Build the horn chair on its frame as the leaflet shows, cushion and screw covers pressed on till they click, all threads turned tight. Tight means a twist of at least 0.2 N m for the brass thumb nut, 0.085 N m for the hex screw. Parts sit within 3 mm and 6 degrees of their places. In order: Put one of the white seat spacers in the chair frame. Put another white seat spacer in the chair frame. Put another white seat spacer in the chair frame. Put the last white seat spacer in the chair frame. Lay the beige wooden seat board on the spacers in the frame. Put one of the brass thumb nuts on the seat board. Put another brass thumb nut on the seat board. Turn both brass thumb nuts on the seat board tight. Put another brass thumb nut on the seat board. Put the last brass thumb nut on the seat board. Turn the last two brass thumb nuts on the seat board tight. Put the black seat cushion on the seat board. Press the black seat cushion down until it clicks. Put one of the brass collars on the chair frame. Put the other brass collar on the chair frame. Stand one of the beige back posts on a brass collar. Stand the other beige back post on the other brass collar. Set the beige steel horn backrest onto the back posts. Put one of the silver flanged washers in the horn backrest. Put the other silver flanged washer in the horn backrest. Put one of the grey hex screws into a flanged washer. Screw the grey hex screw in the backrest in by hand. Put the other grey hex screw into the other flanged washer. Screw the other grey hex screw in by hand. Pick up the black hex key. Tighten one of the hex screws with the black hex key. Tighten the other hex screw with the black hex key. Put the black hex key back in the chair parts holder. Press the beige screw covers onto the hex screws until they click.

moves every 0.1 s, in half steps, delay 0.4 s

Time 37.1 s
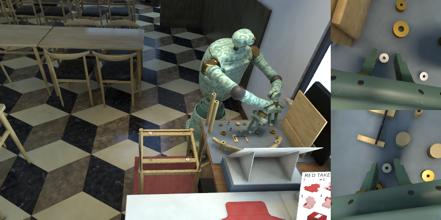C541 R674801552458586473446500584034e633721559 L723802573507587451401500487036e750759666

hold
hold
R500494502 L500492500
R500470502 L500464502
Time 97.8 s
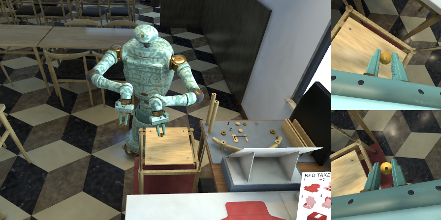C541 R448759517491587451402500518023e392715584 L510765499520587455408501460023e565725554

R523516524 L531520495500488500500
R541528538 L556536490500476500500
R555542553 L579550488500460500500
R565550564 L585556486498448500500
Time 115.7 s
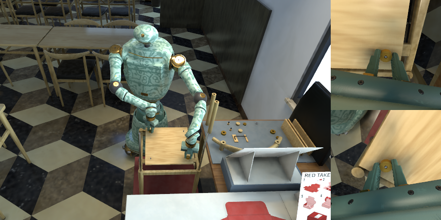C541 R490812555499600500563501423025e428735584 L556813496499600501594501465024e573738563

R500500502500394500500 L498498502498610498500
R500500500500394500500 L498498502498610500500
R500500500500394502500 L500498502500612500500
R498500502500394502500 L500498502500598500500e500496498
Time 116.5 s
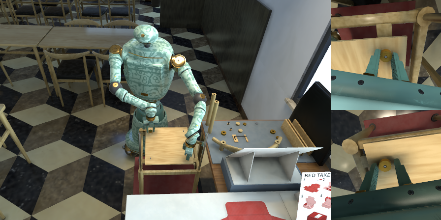C541 R490812555499600500594501534035e427738585 L556813496500600501456501410024e573739563

R500498500500394500500 L500498502500388500500
R500498502500396500500 L500500502502388500500
R500500502500394502500 L500500502502388500500
R500500500500394502500e502498500 L500498500500390500500e504492499
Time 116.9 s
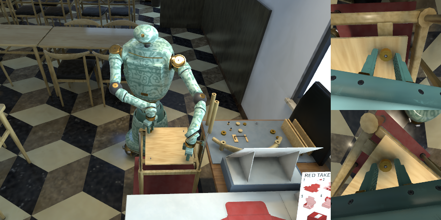C541 R490812555499600500541500591035e427740586 L556813496500600500501500400034e573739563

R500498500500394500500 L502498500500390500500
R500498500500394500500 L500498502500390502500
R500500502500394500500 L498498502500388502500
R500498500500394500500 L500498500500388500500
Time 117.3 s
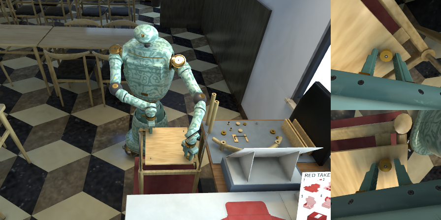C541 R490812555499600500464499593035e427741586 L556813496500600501575500434034e573739563

R500498500500394500500 L500498500502388500500
R500500502500402500500 L500498502500398500500
R500500502500438500500 L500498502500436500500
L500500502500478500500
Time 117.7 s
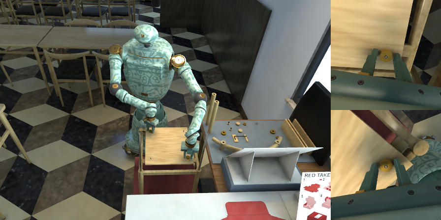C541 R490812555500600500408499539035e427742587 L556813496500600500599500511034e574738563

hold
hold
R500500502498456500500 L500498500500454502500
R500500502500412500500 L500498500500406502500
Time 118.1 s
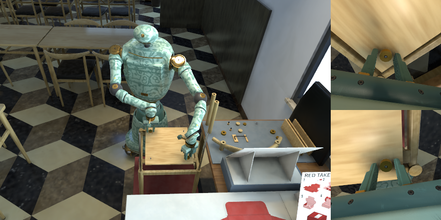C541 R490812555500600501402500483035e427742587 L556812496500600500576500565034e573738563

R500498500500396502500 L500498502500390500500e502492498
R500498500500394502500 L500498502500390500500
R500498500500394500500 L502498500500390500500
R500500500500408500500 L500500500500404500500
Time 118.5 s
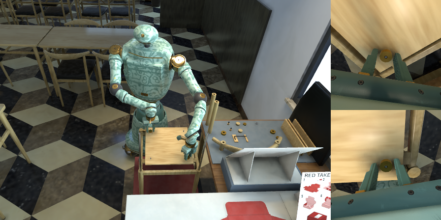C541 R490812555500600500408500461035e427743587 L556813496499600500558500582034e573738563

R500500502500482500500 L500500500500482500500
R500500502500562500465e499494496 L500498502500564500466
R500498502500600500500 L500498502500604500500
R500498500500606498500 L500498502500612500500
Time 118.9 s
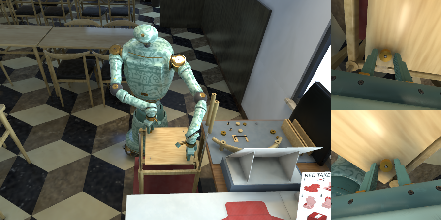C541 R490812555500600500462500408035e427743588 L556813496500600500480500598034e574737563

R502498500498606498500 L500498502500612500500
R500498500498606500500 L500498502500612500500
R500498500500606500500 L500498500500612500500e500496500
R500498500500606498500 L500498500498610500500
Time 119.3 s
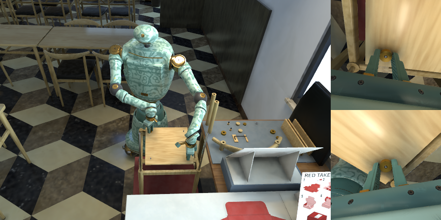C541 R490812555499600500427500432025e427742587 L556813496500600500525500597025e574738563

R500498500498606500500e501490496 L500498500498610500500
R500498500500606500500 L500498500498612500500
R500498500500606498500 L500498500500612500500
R500498500498606498500 L500498500500612500500
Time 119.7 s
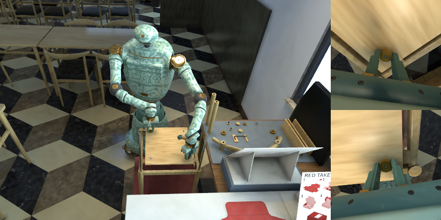C541 R490812555499600500400499505025e427742587 L556813496500600501589500546025e574738563

R500498500498606500500 L500498500498612500500
R500498500498606500500 L500498500498610500500
R500498500498608498500e499490496 L500498502498612500500
R500498500498606498500 L500498502498612500500
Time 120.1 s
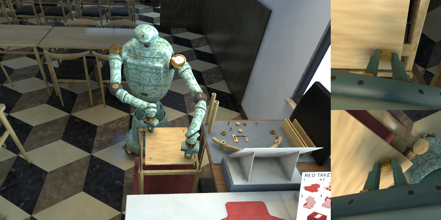C541 R490812555500600500434499575025e427741586 L556813496499600501594501465025e573739563

R500498500500606500500 L498498502498612498500
R500498500500606500500 L498498502498610498500
R500498500498606498500 L498498502498612500500
R500498500498606498500 L498498502500598500500
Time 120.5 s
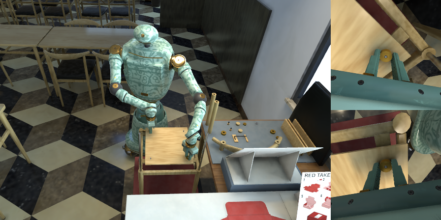C541 R490812555500600500508500600025e427740586 L556813496499600501537501407025e573739564

R500498500498606500500 L498498502500518500500e504494499
R500498500500606500500e501488494 L500498502500434502510
R502498500500606498500 L500498502500396502500
R502498500498606498500 L500498502500390500500
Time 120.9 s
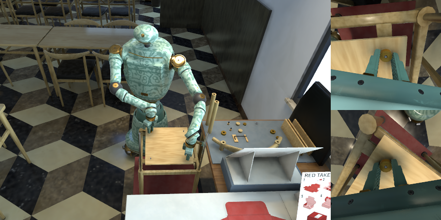C541 R490812555500600500577500564025e427739586 L556813496500600501456501410025e572740564

R502496500498606498500 L500500502500388500500
R502496500498606498500 L500500500500388500500
R502496500498606498500 L500498500502388500500
R502496500498592498500 L500498502502390502500
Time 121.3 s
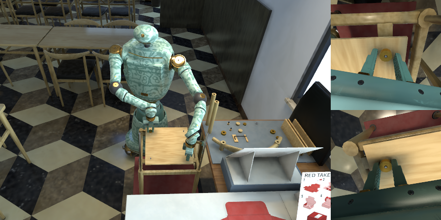C541 R490812555499600500599501490025e428737585 L556813496499600500500500400035e573739563

R502496500500518498500 L500498502500390502500
R502496500500438498510e498498500 L502500502500388500500
R502496500500400500500 L500500502502388500500
R500500502500392502500 L500498500500390500500e501492496
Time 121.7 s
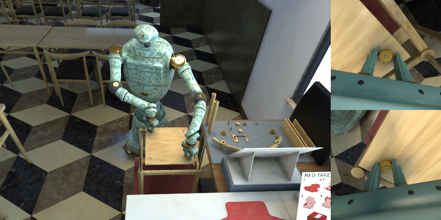C541 R490812555499600500563501423025e428736584 L556813496500600500575501433035e573739563

R498502502500394500500 L500498500500390500500
R498500500500394500500 L500498500500388502500
R500498502500394500500 L500498502500388502500
R500498502500394502500 L500498502500388500500
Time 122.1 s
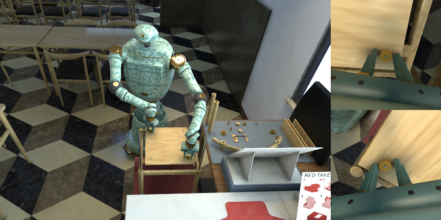C541 R490812555499600500590501456035e428737585 L556813496500600501599500511035e573738563

R500500502500394502500 L500498502502390500500
R502500500500394500500 L498498500502390500500
R500500500500394500500 L500500500500388500500
R498498502500402502500 L500500502500396500500e506492499
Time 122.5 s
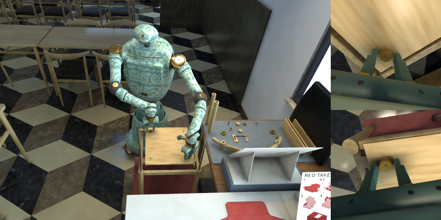C541 R490812555500600500594500534035e427738585 L556813496500600500558500581035e574738563

R500498502500440502500 L500498502500436500500
R502498500500478500500
hold
R500500502
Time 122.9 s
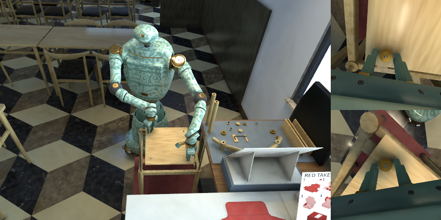C541 R490812555500600500542500591035e427740586 L556813496500600501479499598035e574737563

hold
hold
R500498500500456500500 L500500500500546500500
R500498500500412500500 L500500500498592500465
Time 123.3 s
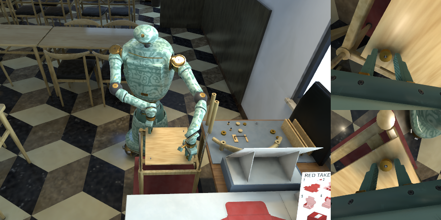C541 R490812555500600500525500597035e427740586 L556813496500600501461499592035e574737562

R500500500500396502500 L500498502498610500500
R500500502500394502500 L502498502500610500500
R500498502500394500500e500498500 L502498500500612500500
R500498502500394500500 L500498500500612500500
R500498500500394500500 L500498500498612500500
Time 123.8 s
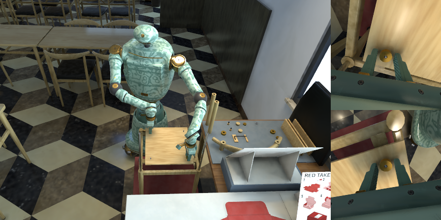C541 R490812555500600500483500599035e427741586 L556813496500600500504500600023e574737563

R500500500500394500500 L500498500498610500500
R500500500500394500500 L500498500498610500500
R500500502500394502500 L500498500498612500500
R500498502500394502500 L500498500498612500500
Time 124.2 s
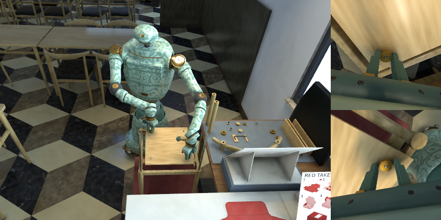C541 R490812555500600500418499557035e427741587 L556813496499600501577500564023e573738563

R500498500500394500500 L500496500498612500500
R500500500500394500500 L500498500498612500500e500496498
R500500502500396500500 L498498500498610500500
R500498502500394500500 L498498500498610500500
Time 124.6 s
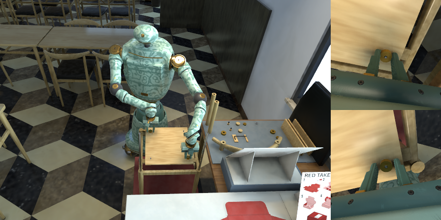C541 R490812555499600500402499480035e428742587 L556813496499600501599501485023e573739563

R500498500500408500500 L498496500498612498500
R500500500500482500500 L498496500498612498500
R500500502500562500465 L498496502498612500500
R500500502500600498500e497494495 L498496502498612500500
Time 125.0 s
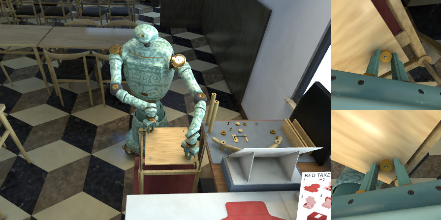C541 R490812555499600500445500416035e428743588 L556813496499600501556501417023e573739563

R500498502498608498500 L498496502498596500500
R500498502500606500500 L498496502500518500500
R500498502500606500500 L498496502500436500511
R500498502498606500500 L498496502500396502500e502492498
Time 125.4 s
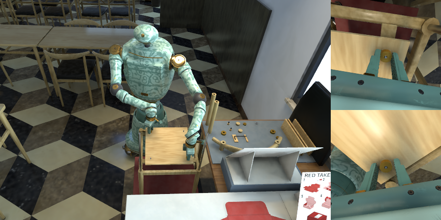C541 R490812555499600500442500418024e427743587 L556813496500600501475500403023e573740564

R500498502498606498500 L500498502500388502500
R500498502500606498500 L502498502500388500500
R502498502500606498500e499494494 L500500502502388500500
R502498502500606498500 L500498502502388500500
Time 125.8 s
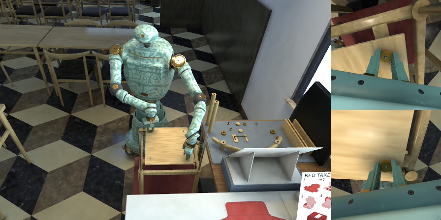C541 R490812554499600500401499485023e427742587 L556813496500600500479500402034e573739564

R502498502500606498500 L500500502502388500500
R502498502500606498500 L500498502500388500500
R502498502500606498500 L500498502500390500500
R502498502498606498500 L502498500500390502500e502492498
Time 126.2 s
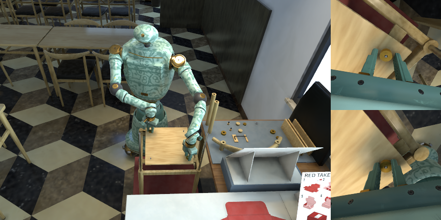C541 R490812555499600500420499560023e427741586 L556813496500600500559500419034e573739563

R502498500498606498500 L500498500500390502500
R502498500498606498500e501490496 L500498500500388500500
R502498500498606498500 L500500502502388500500
R502498500498606498500 L500500500500388502500
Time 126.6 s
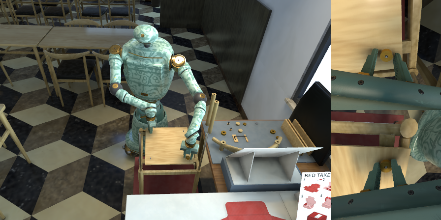C541 R490812555499600500488499599023e427741586 L556813496500600500599500490034e573738563

R502498500498606498500 L500498502500390500500
R502498500498606498500 L500498502500390500500
R502498498498606498500 L500498500500390500500
R502498498498606498500e501490494 L502500500500388502500
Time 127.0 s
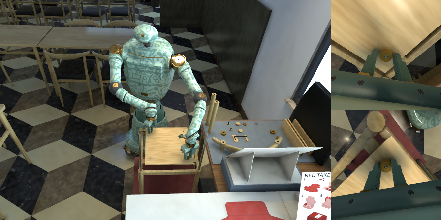C541 R490812555499600500563500578023e427739586 L556813496500600501574500568034e573738563

R502498498498604498500 L500498502500404502500
R502498498498606498500 L500500502500482500500
R500498498498606498500 L500500500500566500466e500496498
R500498498498606498500 L500500500500604500500
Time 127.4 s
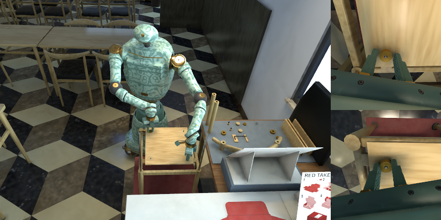C541 R490812555499600500600501510023e428738585 L556813496500600500500500600034e573738563

R500498498498592498500 L500498502500610500500
R500498500498518500500 L500498500498612500500
R500498500498446500500 L500498500498604500500
R500498500498446500500 L500498500498564500500
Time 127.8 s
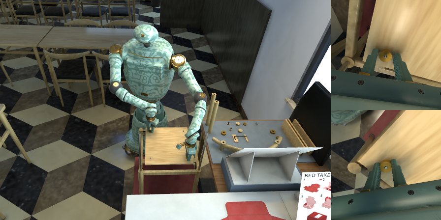C541 R490812555499600501577501436023e428737585 L556813496499600500504500600025e574737563

R500498500500478500500 L500498500500524500500
hold
hold
R500498500500456500511 L500498500498546500500
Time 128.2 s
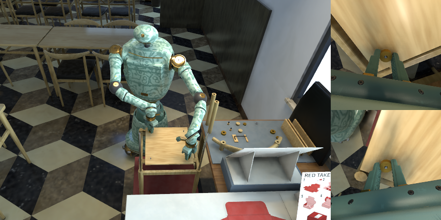C541 R490812555499600500575501434023e428737585 L556813496499600501573500569025e573738563

R500498500500412500500 L500498500498592500500
R500498500500396500500e500500500 L500498500498608500500
R500500500500394500500 L500498500498610500500
R500500500500392502500 L500498500498612500500
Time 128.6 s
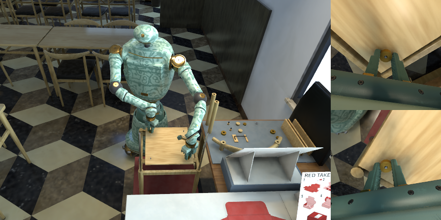C541 R490812555499600500581501441023e428737585 L556813496499600501579500562025e573738563

R498500502500394502500 L500498500498612500500
R500500502500394502500 L500498500498612498500
R500498502500394500500 L498498500498610498500e500496498
R500498502500394500500 L498498500498610498500
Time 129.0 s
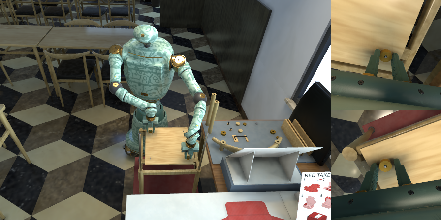C541 R490812555500600500599500514034e428738585 L556813496499600500599501486025e573739564

R498500500500394502500 L498498500498612500500
R500500500500394502500 L498498500498612500500
R502498502500394500500 L498498500498612500500
R500498502500394500500 L498498502498612500500
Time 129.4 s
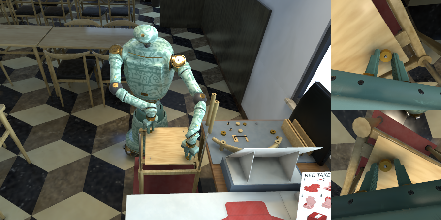C541 R490812555500600500559500581034e427740586 L556813496499600500556501417025e573739563

R498500500500394502500 L498498502498596500500
R500500500500394502500 L498498502498520500500
R502498502500396500500 L498498502500436500510
R500498502500394500500 L498498502500396502500
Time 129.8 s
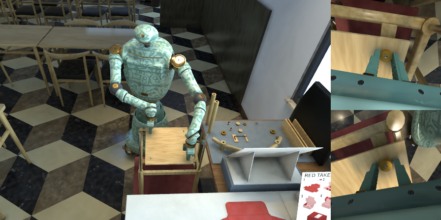C541 R490812555500600500483500599034e427741586 L556813496500600501475501403025e572740563

R498500502500394500500 L500498500500386502500e504492499
R500500502500394502500 L502498500500386500500
R500498500500394502500 L502498500500388500500
R500498500500394500500 L500498502500390500500
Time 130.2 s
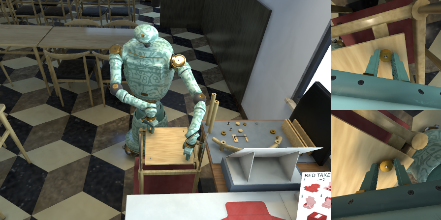C541 R490812555500600500418500557034e427742587 L556813496500600501479501402035e573740564

R500498500500394500500 L500498502502390500500
R500500500500394500500e498498498 L500498502502388502500
R500500502500394500500 L500500502500388502500
R500498500500394500500 L500500500500388500500
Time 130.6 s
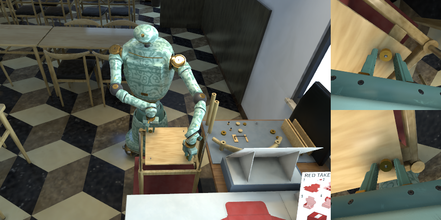C541 R490812555499600500402499480034e428743587 L556813496500600500559500420035e573739563

R500498500500410500500 L500498500500390500500
R500500502500484500500 L500498502500390500500e502492498
R500500502500560500466 L500498502500390502500
R500498500500598500500 L500498500500390502500
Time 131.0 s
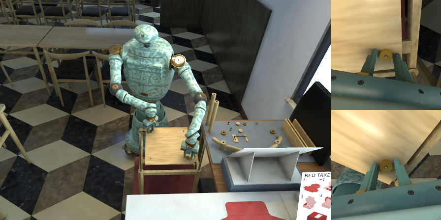C541 R490812555499600500446500416034e427743587 L556813496500600500600500491035e573739563

R500498500500606498500 L500500502502388500500
R500498500498604498500 L498498502502390500500
R500498500498604500500e501492496 L500498500500388500500
R500498500500604500500 L500498500500388500500
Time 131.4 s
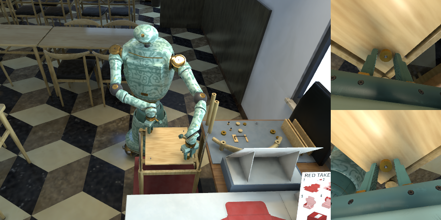C541 R490812555499600500442500418024e428743588 L556813496500600500574500567035e574738563

R500498500500604500500 L500500502500404500500
R500498500500604500500 L500500502500482500500
R500498500500606498500 L500498500498566500465
R500498500498606498500 L500498500498604500500e504496501
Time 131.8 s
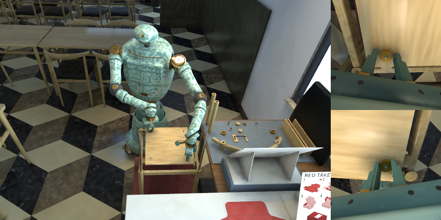C541 R490812555500600500401500483023e427742587 L556813496500600500499500600035e573738563

R500498500498604500500 L500500502500612500500
R500498500500604500500e501490494 L502500500500612500500
R500498500500606498500 L500500500500612500500
R500498500500604498500 L500500500500612500500
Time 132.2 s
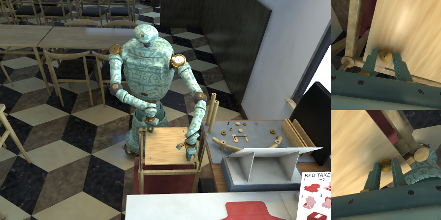C541 R490812555500600500419499558023e427742587 L556813496500600500504500600024e573737563

R500498500498604500500 L500500500498612500500
R500498500498604500500 L500500500498612500500
R502498500498606498500 L500500500498612500500
R502498500498606498500 L500498500498612500500
